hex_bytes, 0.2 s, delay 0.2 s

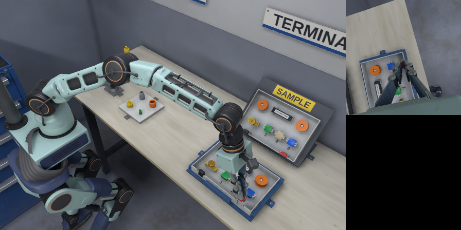R 206 815 493, 23 95 -23, -71 0 -70, 11. Base. Camera 905, -1 69 72, 100 1 0

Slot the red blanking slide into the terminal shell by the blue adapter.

7FD7FB812800800800FFC800800800
